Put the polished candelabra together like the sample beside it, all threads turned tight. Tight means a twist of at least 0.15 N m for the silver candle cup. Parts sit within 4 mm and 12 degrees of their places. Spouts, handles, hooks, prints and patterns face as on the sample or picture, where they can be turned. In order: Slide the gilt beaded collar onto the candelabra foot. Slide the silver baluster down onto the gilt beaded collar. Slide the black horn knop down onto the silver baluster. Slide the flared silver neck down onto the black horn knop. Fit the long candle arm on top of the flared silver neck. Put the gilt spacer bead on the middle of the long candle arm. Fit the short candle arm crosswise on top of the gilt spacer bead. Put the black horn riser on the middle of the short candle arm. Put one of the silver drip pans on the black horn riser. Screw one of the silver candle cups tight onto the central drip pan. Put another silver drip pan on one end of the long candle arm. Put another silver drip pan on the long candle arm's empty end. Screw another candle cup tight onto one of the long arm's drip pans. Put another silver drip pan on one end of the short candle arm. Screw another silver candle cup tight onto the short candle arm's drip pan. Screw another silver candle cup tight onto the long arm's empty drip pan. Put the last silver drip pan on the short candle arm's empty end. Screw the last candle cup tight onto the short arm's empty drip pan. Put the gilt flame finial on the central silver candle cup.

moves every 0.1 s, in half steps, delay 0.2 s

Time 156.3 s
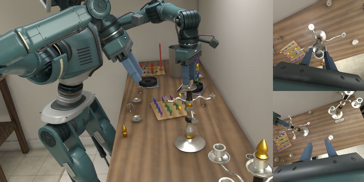C525 R496567416542591495488500401042e409538385 L538594460500600500457500410039e518538533

L500500500500394498500
L500500500500394500500
L500498500500394500500
L500500500500396498500
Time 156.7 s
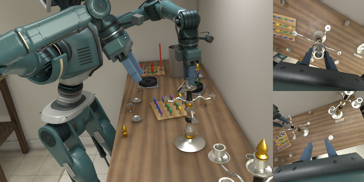C525 R496567416542591495488500401042e409538385 L538594460500600500536500407039e517535533

L500500500500396500500
L500500500500394500500
L500500500500418500500
L498500500500462500500
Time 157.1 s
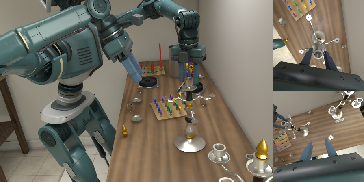C525 R496567416542591495488500401042e409538385 L538594460500600500592500461039e515533532

L500500500
hold
hold
L500500500500500500461
